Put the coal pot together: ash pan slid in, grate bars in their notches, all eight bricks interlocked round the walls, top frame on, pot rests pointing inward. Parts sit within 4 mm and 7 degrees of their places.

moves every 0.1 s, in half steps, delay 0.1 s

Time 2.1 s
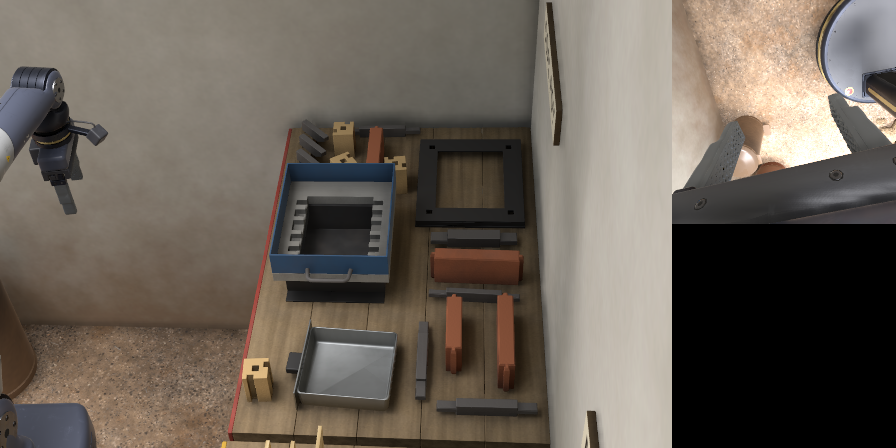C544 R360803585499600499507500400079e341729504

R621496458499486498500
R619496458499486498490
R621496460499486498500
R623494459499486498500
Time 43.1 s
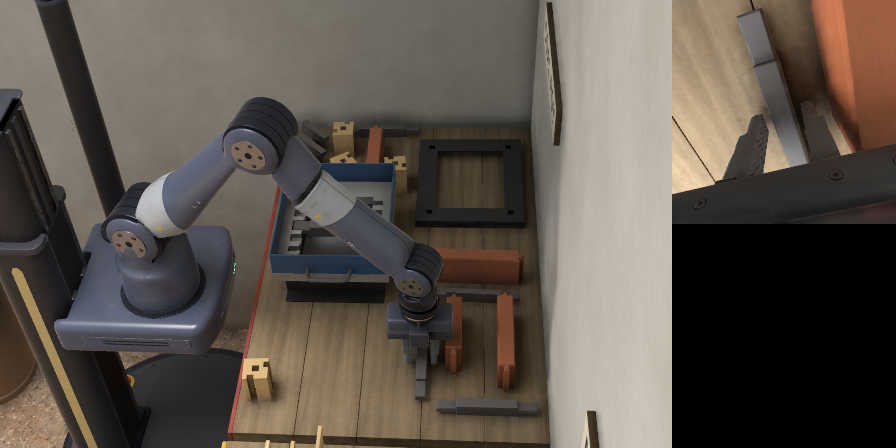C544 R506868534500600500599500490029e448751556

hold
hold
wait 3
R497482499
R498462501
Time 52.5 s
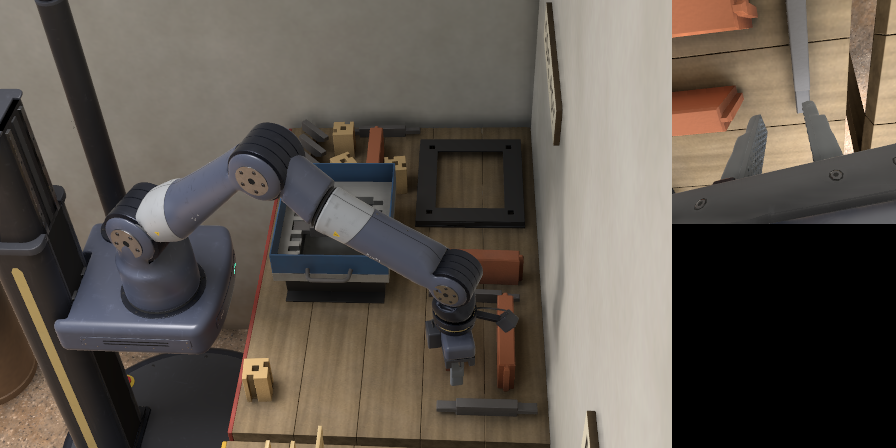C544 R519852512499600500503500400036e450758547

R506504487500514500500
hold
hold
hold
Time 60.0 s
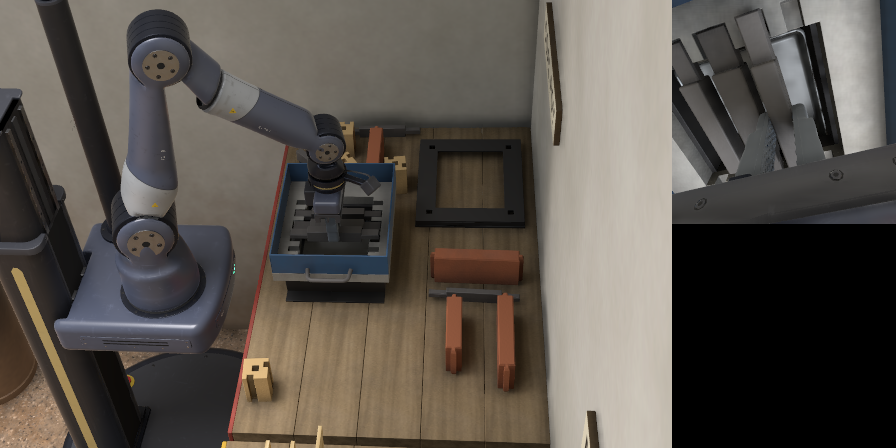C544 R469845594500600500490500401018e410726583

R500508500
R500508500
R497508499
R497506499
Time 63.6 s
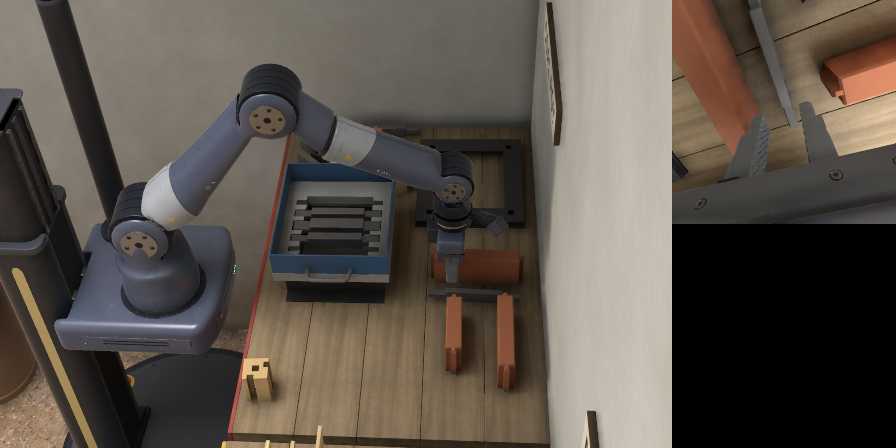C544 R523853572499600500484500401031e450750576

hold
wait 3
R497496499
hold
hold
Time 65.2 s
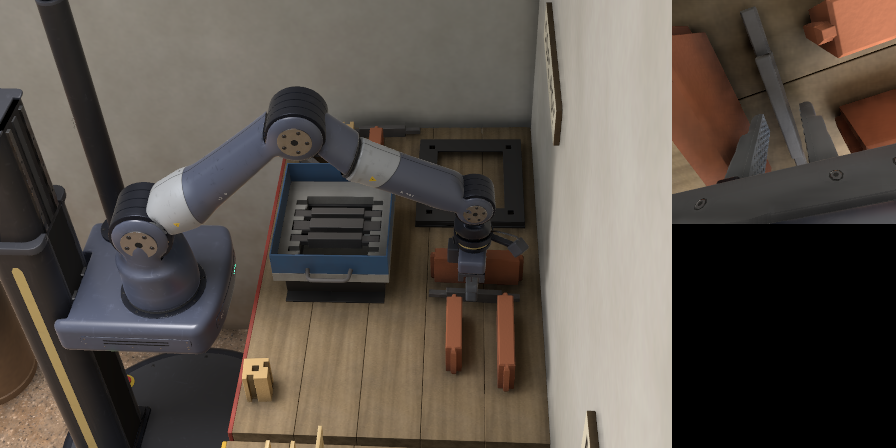C544 R532866570499600500484500401031e460761575

R500510500
hold
hold
R498498501500500500469
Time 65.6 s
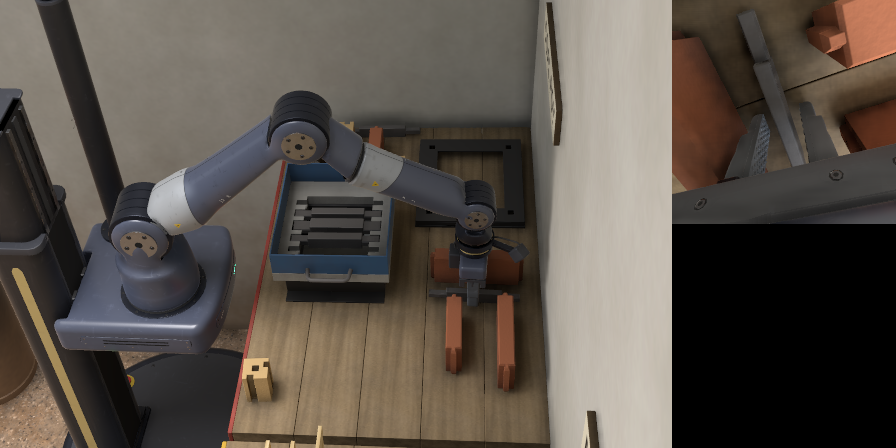C544 R532868570499600500484500401031e461763575

hold
R499498498
hold
hold
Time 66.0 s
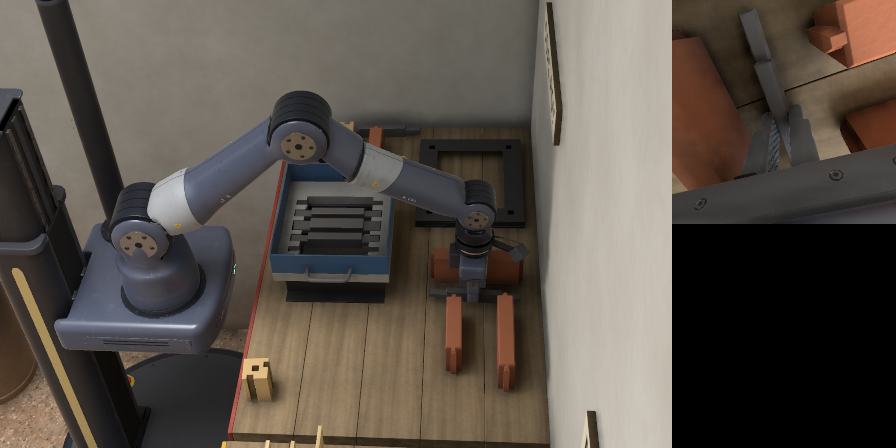C544 R532868570499600500484500401013e461763575

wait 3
R496482500
R494462500
R484434504
R472410506
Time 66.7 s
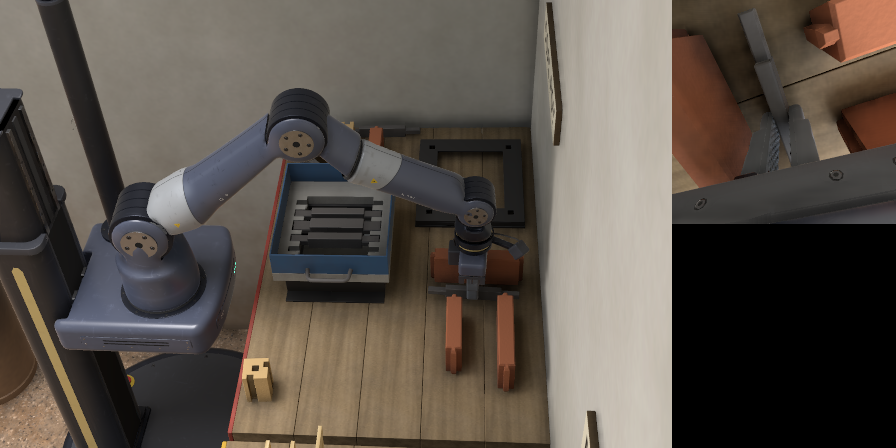C544 R532865570499600500484500401012e460761575

R460394508500498500500
R455388510
R451386512
R449398512500498500500
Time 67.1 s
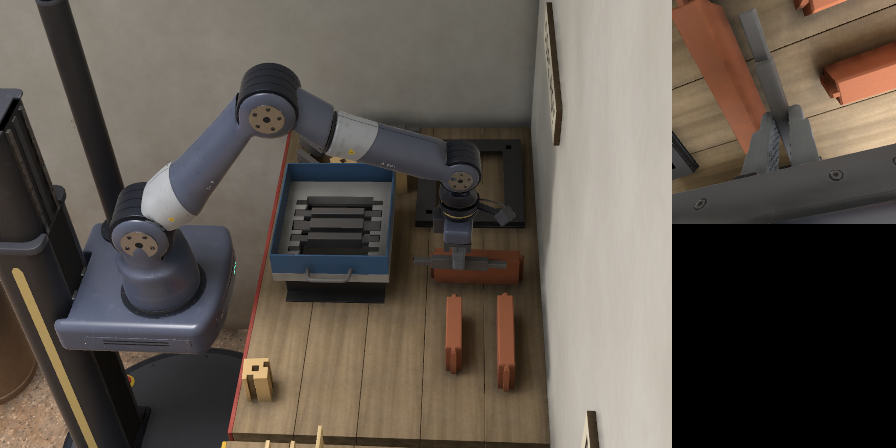C544 R524844572500600500484500401012e448748576

R433428516
R413460519
R396482524501498502500
R384492528501496502500
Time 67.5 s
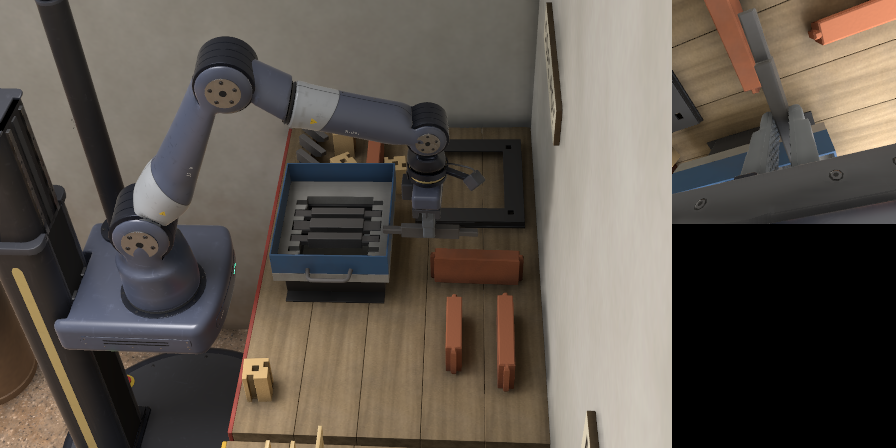C544 R510828576500600500485500401012e432736578

R378498528
R380498527500498500500
R384502528501496502500
R396510524
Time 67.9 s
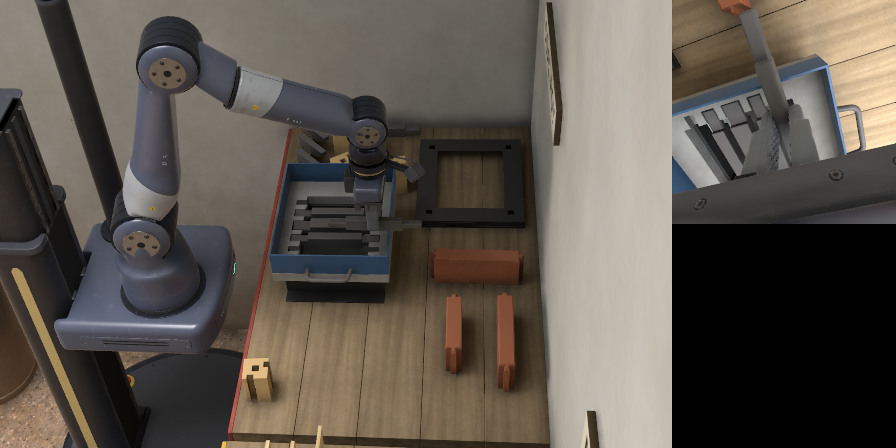C544 R485828582500600500488500401012e411727580

R427536516
R459558509
R482558504
R494542500
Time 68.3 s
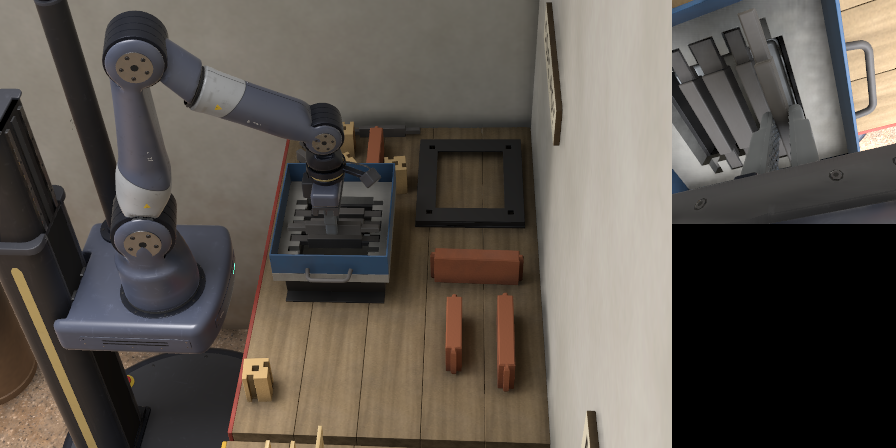C544 R468835586499600500489500401012e402725580

R497520499
hold
hold
R500498500
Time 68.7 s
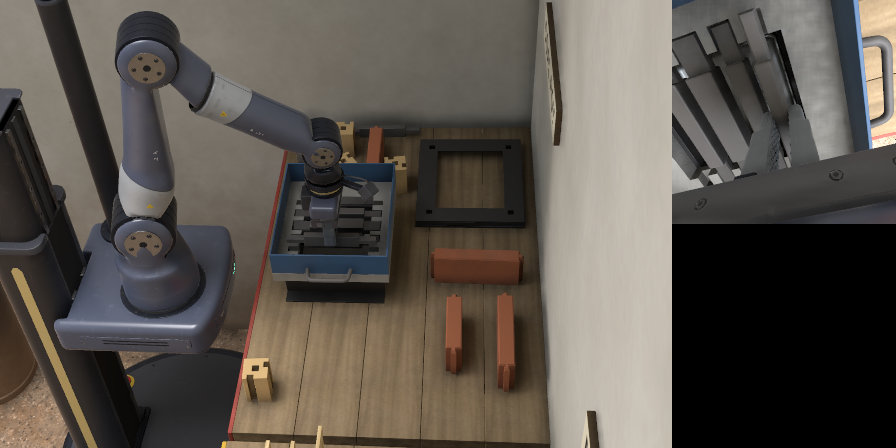C544 R468841586499600500489500401012e406725581

R500502500
R500506500
R500508500499498498500
R500508500
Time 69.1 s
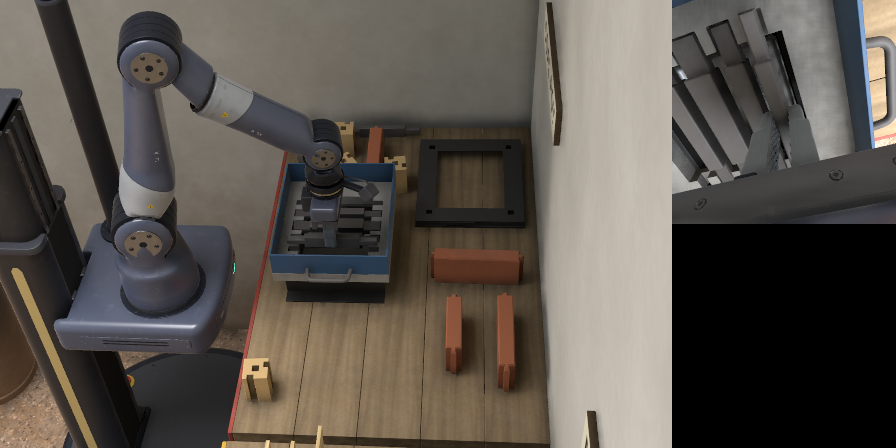C544 R468842587499600500489500401012e407725581

R499508498
R499508498
R499508498
R500510500
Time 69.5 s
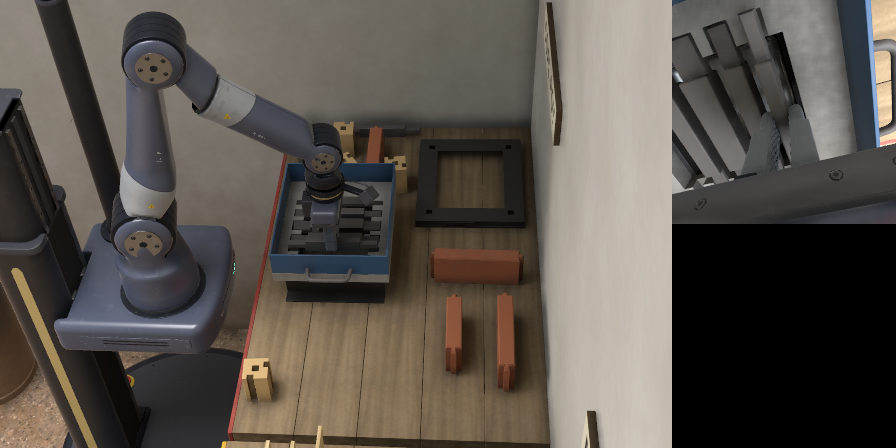C544 R468845586499600500490500401012e408726581

R500510500
R499508498
R497508499
R498510501
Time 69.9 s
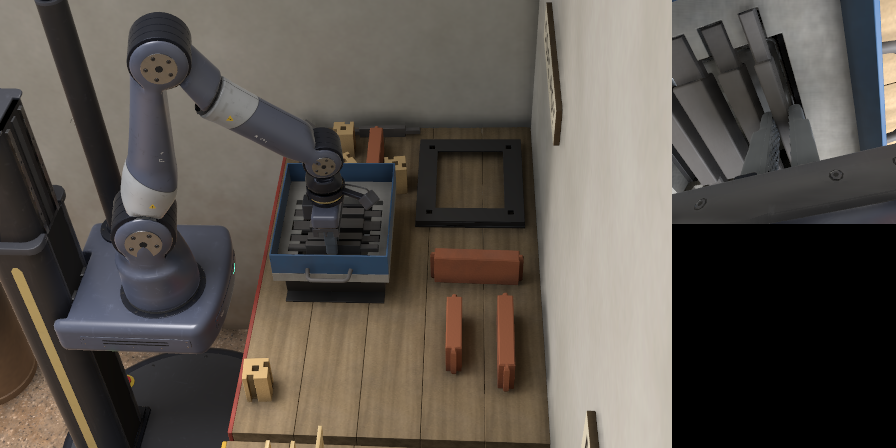C544 R468847586500600500490500401012e410726581

R500510500
R499508498
R497506499
R497506499
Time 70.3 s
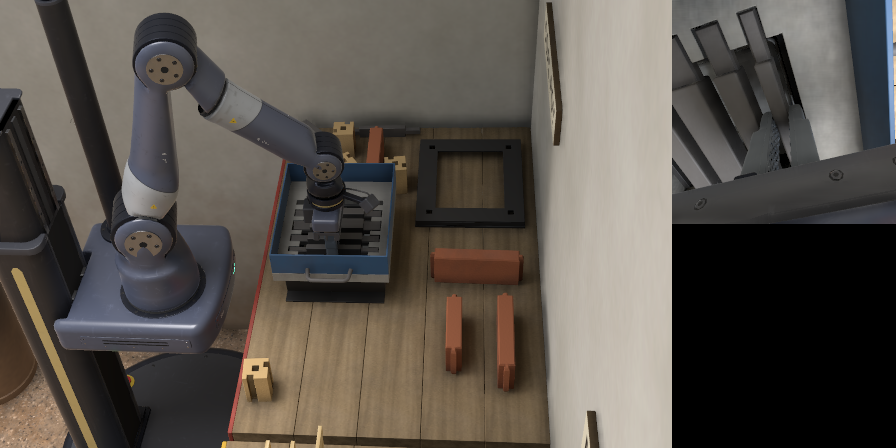C544 R468849586499600500490500401012e412727581

R499498498
hold
hold
R498498501
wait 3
R498500501502500499510
R498500501502500499505
hold
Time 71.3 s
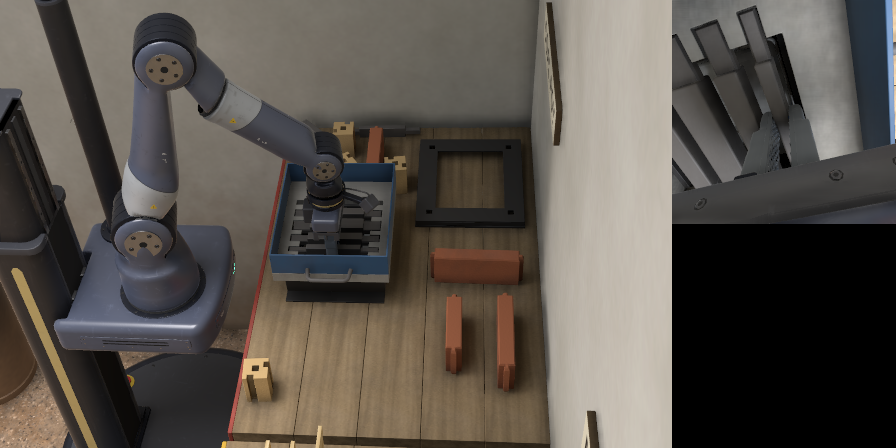C544 R468849587500600500489500401016e412727581

R499498498
R499496498
R499482498
R500466500500498500506
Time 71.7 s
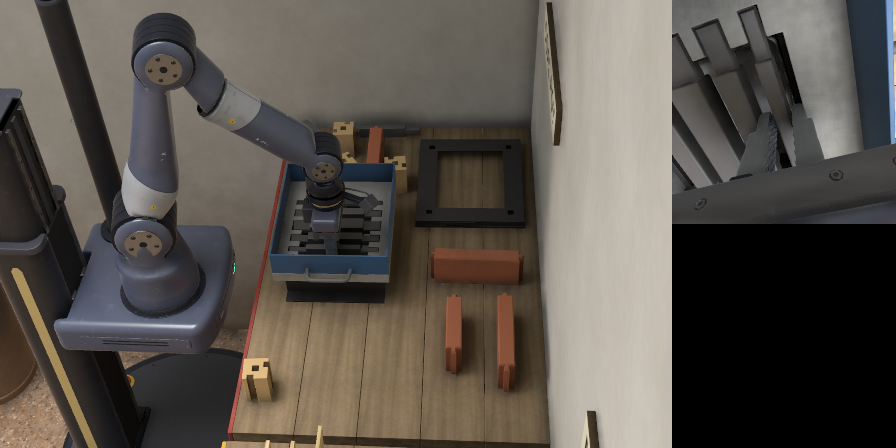C544 R468849587500600500490500401017e412727581

R503446508500494500500
R506434521500488500517
R514446555500468500500
R524466587500448500514
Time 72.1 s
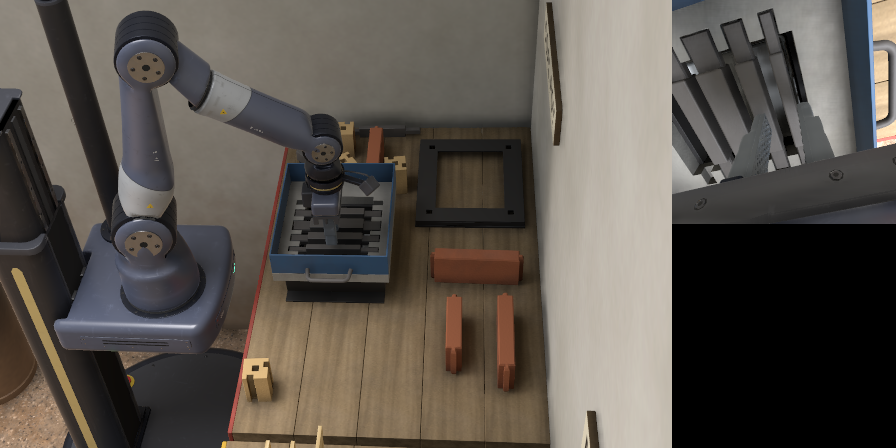C544 R469838589500600500494500400032e404725581

R529478607500438500500
R531482612500434500500
R531484614503432501500
R532486616503430501500
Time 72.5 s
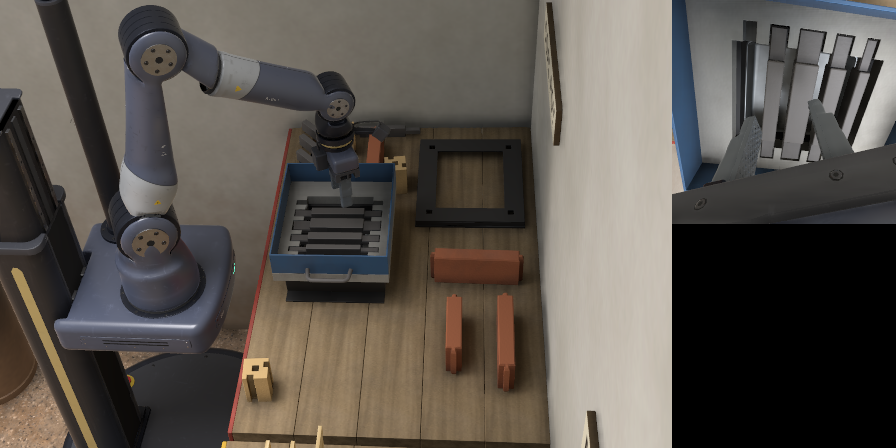C544 R475832610500600499537499407046e408726587

R531492614502432499500
R531500614502432499500
R529520609502436499500
R528540605502438499500
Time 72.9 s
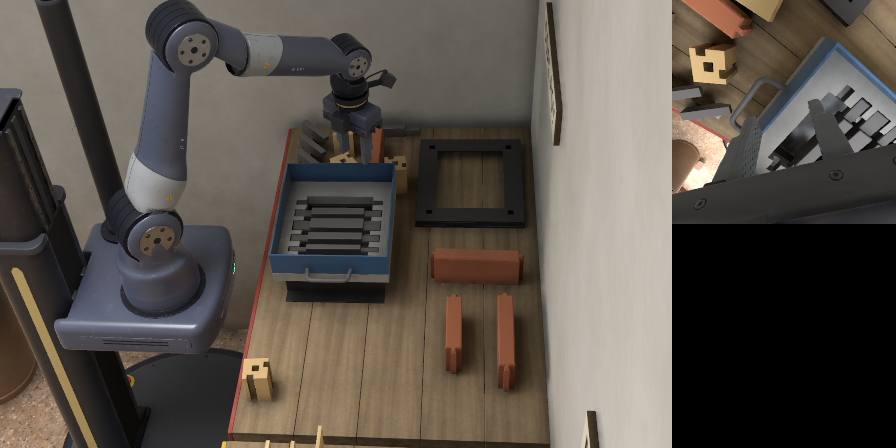C544 R482831636499600500579500438046e418731598

R525552597502442499500
R524556587502448499500
R519546563502462499500
R511528536502478499500
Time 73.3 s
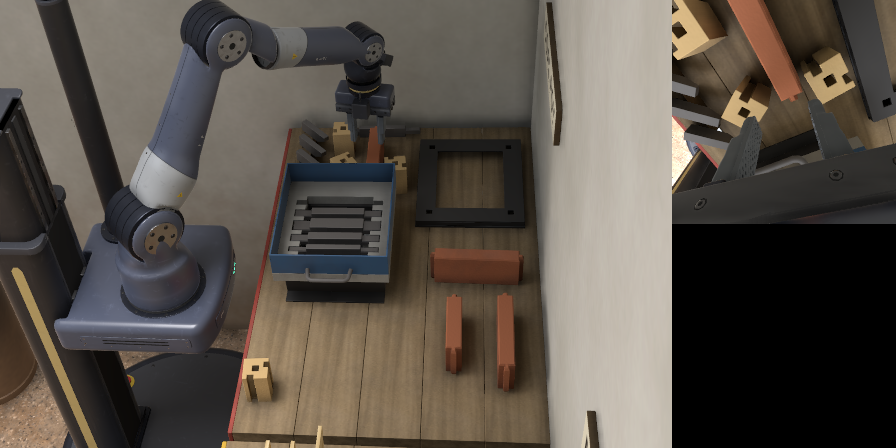C544 R488841658499600500598501478046e429741612

R504512516501490497500
hold
R499498498502500499500
hold
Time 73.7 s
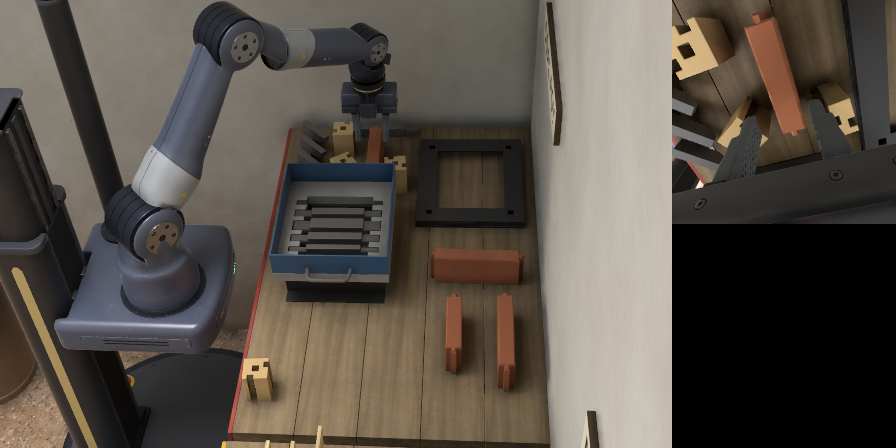C544 R489845663500600500599500489046e432745616

hold
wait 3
R500498496
hold
hold
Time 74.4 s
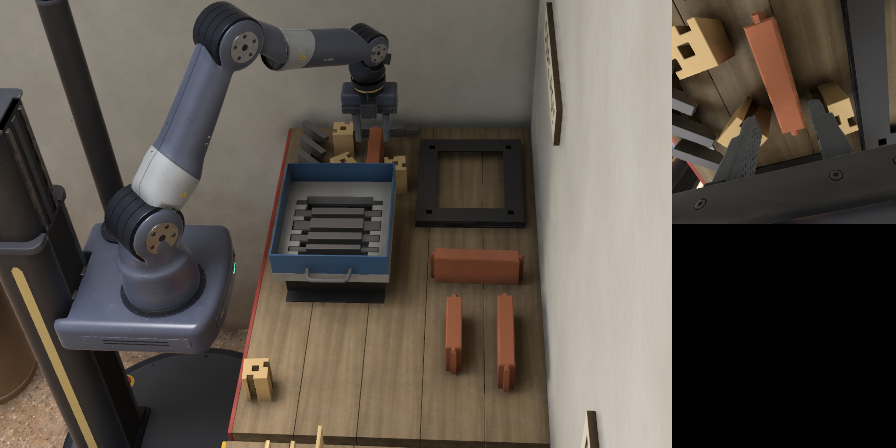C544 R490845663500600501599500489046e432745616

hold
R499512509
R499528520
R500542523498498501500
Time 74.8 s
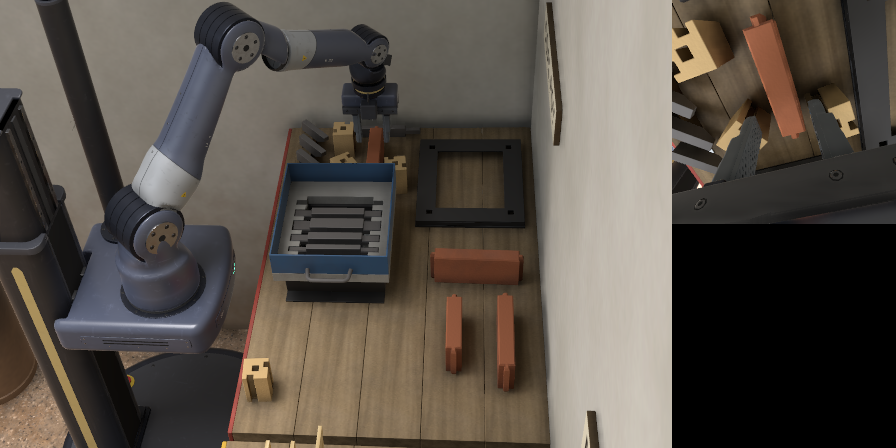C544 R490847664500600501599500489046e432745617

R499548522
R499544515
R500532504
R499516498
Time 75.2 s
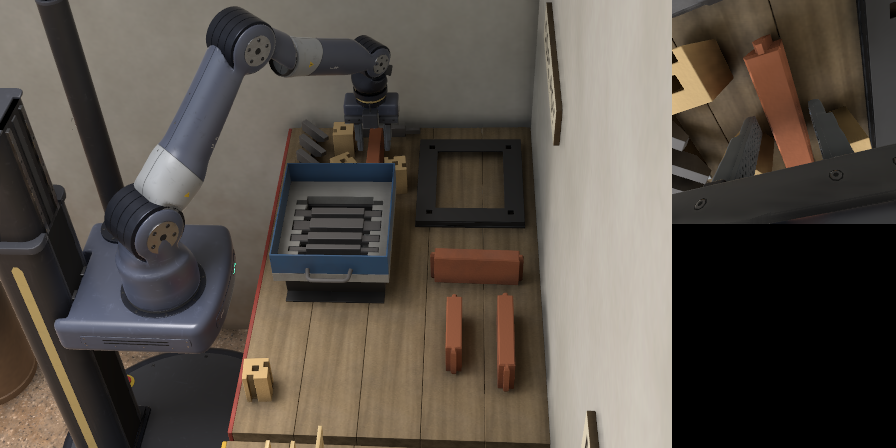C544 R490857668499600500599500490046e436751622

hold
hold
R499498498502500499460
R499498498500500500460
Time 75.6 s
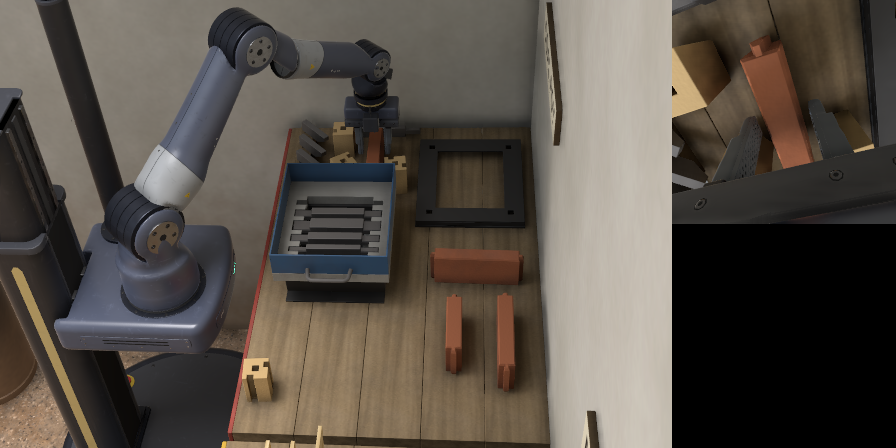C544 R490858668500600500599500490046e436752622

R497498499500500500460
R497498499500500500463
hold
hold
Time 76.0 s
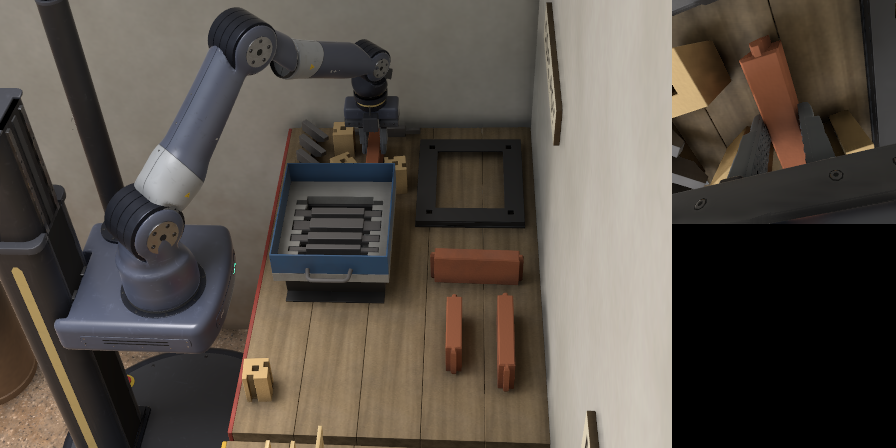C544 R490858668500600500599500490028e436752622

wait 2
R499482498
R499460498
R500428500
R499402496
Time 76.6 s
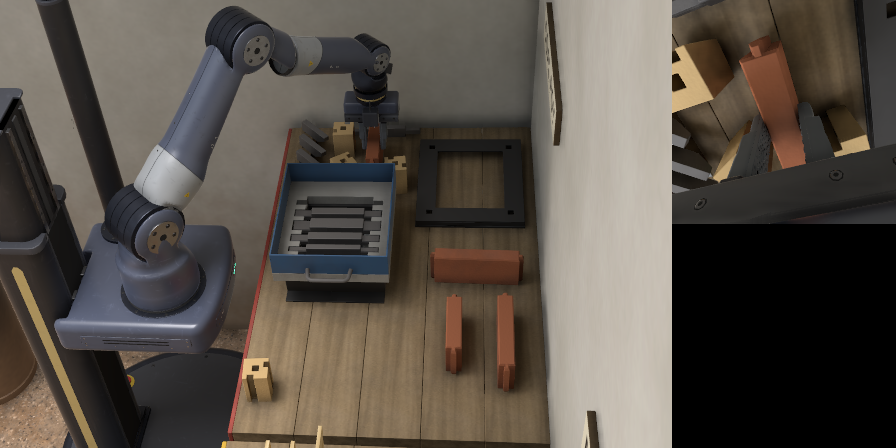C544 R490853668499600500599501490028e435750622

R500388483
R502390465
R505394443
R506406423
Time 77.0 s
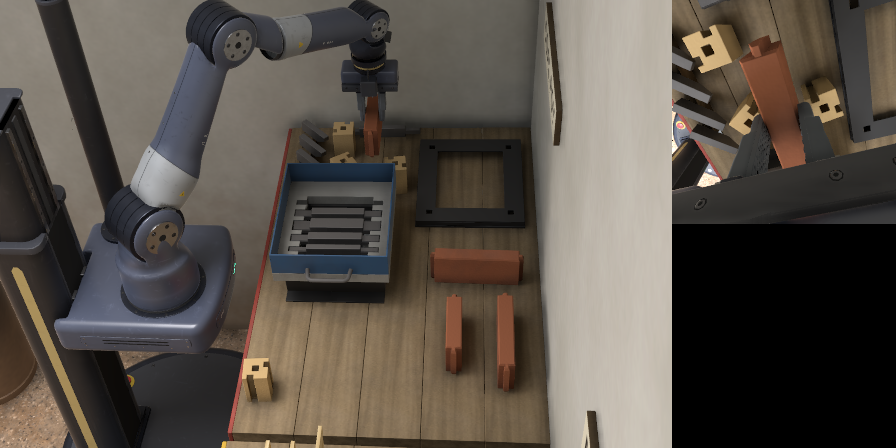C544 R490830663500600500599500490028e429742615

R506432406
R508460395
R511482385
R511492379
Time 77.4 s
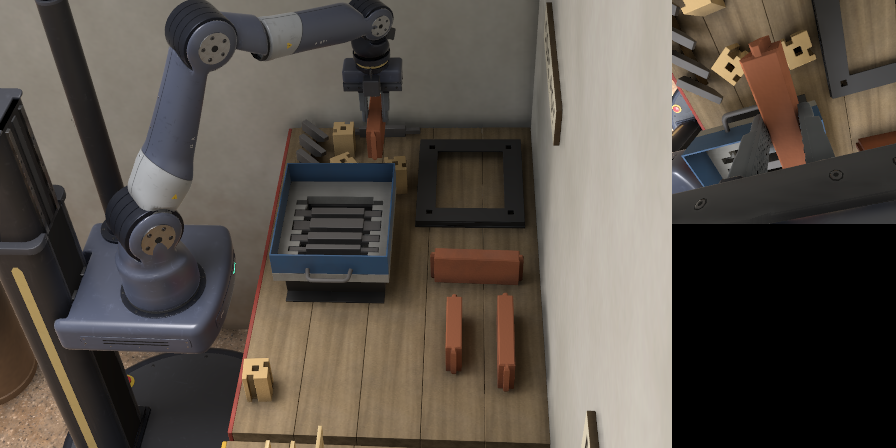C544 R492818642499600500599501490028e423734602

R511496374
R511498372
R511498372
R509496375
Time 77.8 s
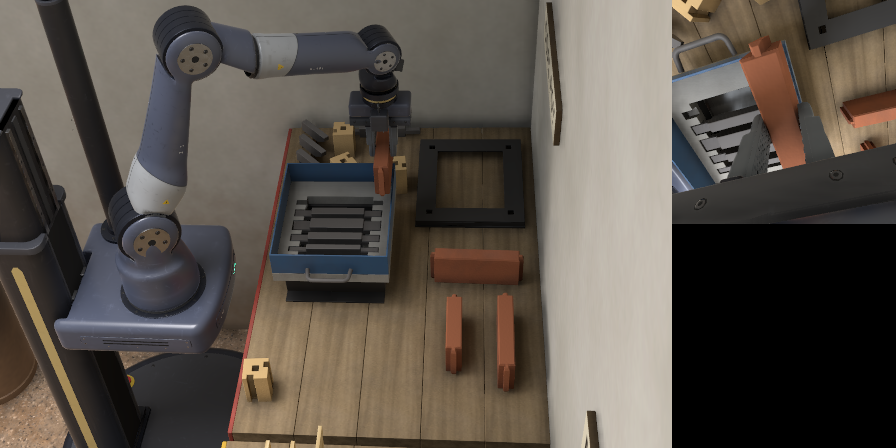C544 R495818615499600501599501490028e419730591

R509496373
R511498372
R511498374
R513498374
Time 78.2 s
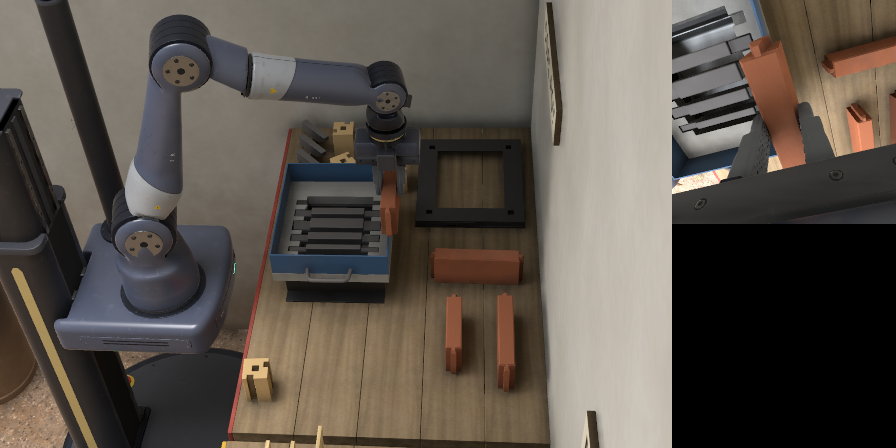C544 R497818588499600501599501490028e418729582

R512498376
R510504383
R508526401
R506552423
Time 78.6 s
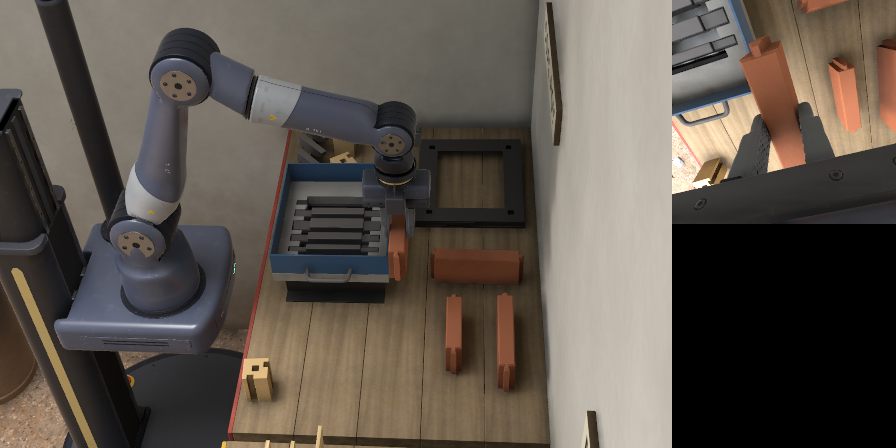C544 R499819562499600501599501490028e420730575

R506582440
R507600449
R504608452
R503598456
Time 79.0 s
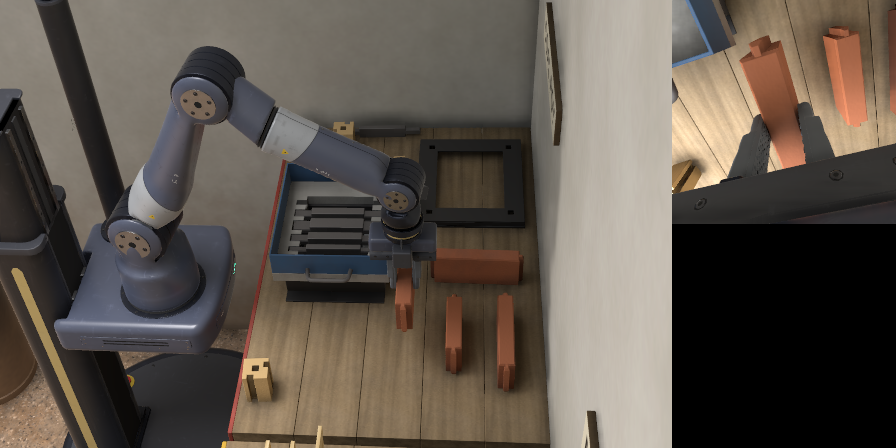C544 R500838549499600501599501490028e429735568

R503570467
R501542480
R499518492
hold
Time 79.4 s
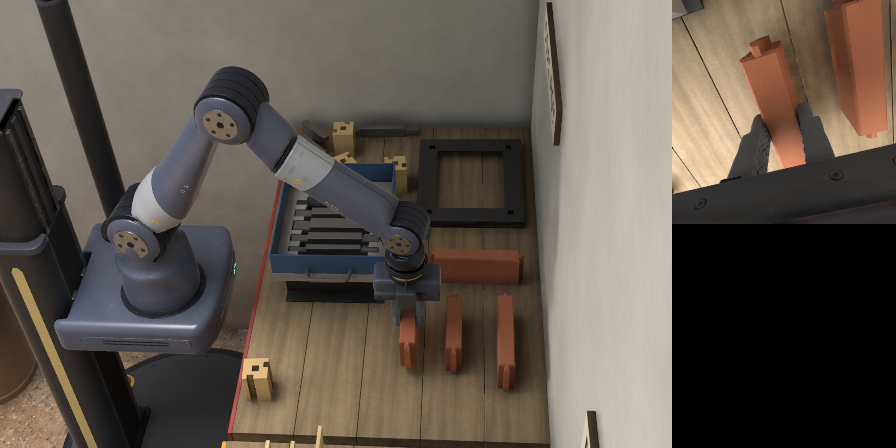C544 R501852542499600500599501490028e437741563

hold
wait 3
R499496503
hold
hold
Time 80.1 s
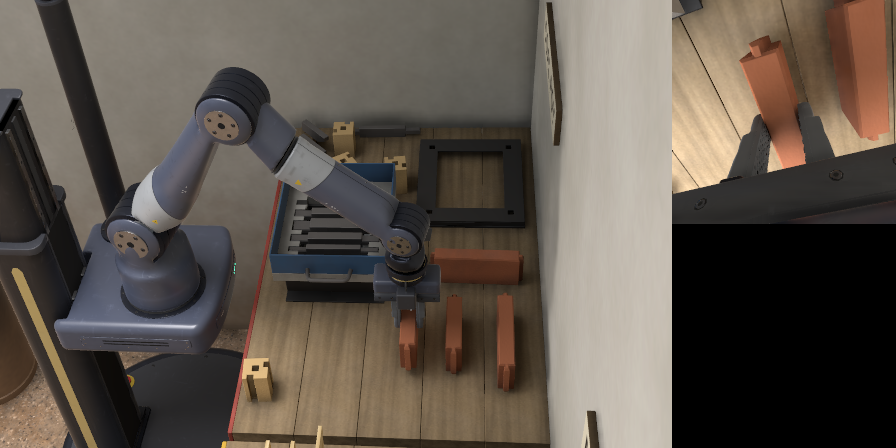C544 R501853542499600500599501490028e438741563

hold
R498498501
R498502501
R497506499
R497506499
R498506501
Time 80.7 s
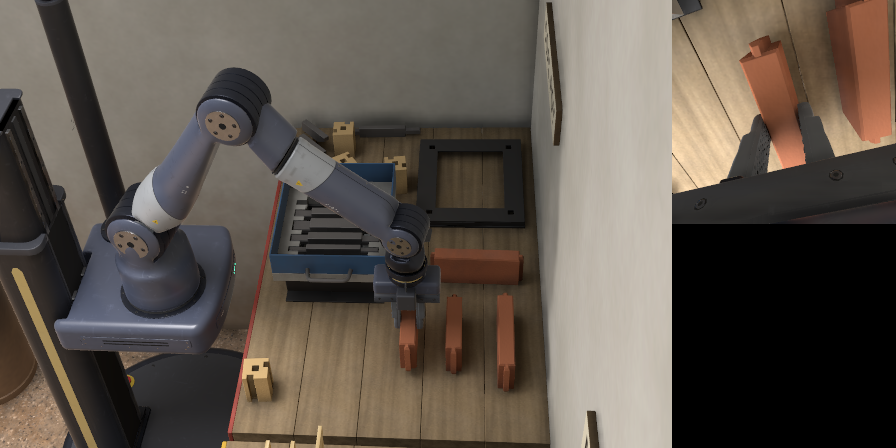C544 R501854543499600500599501490028e438741563

R498508501
R498508501
R497508499
R497508499
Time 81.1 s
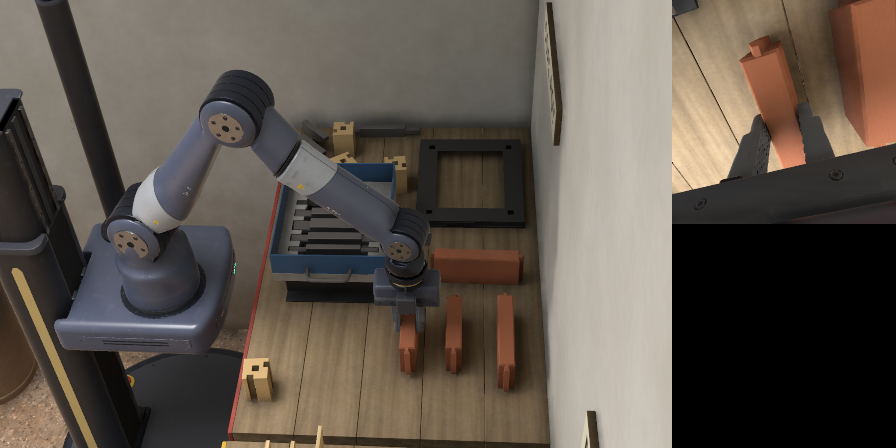C544 R501856543499600500599501490028e439742562

R500508500
R500506500
R498506501
R498508501
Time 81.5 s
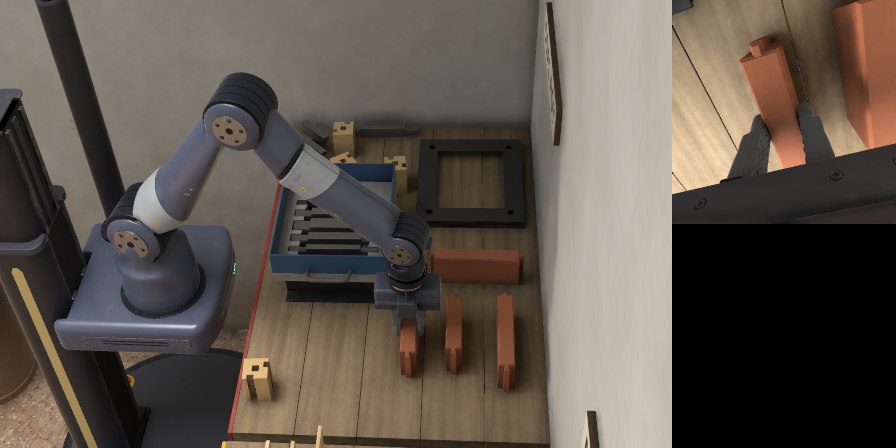C544 R501858543499600500599501490028e441743562

R498496501
hold
hold
hold
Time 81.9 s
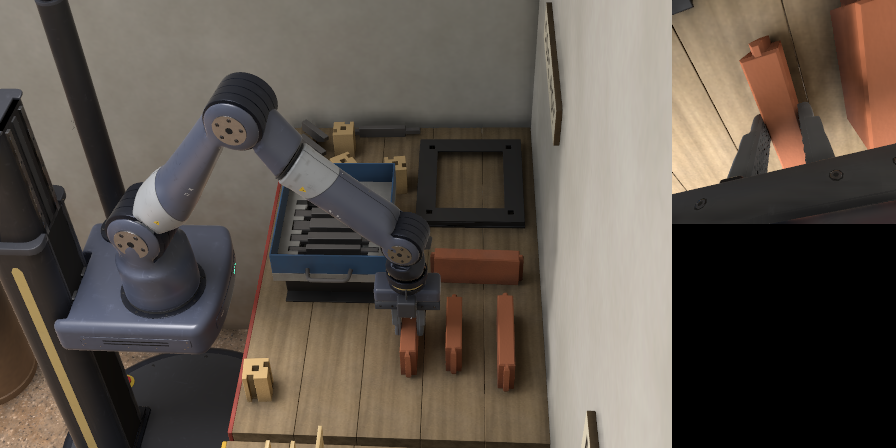C544 R501858543499600500599501490028e440743562

hold
hold
R497498499500500500516
hold
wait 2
